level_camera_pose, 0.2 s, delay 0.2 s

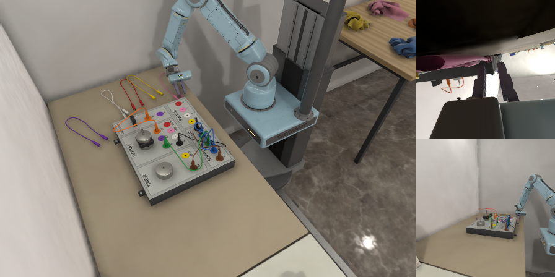R -146 890 1090, 30 53 -79, 94 -1 35, 20. Base. Camera 918, -1 74 67, 100 2 0
R463723522530553421594499535020 B500500500

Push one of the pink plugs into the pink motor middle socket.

R464725521530553421594499535020
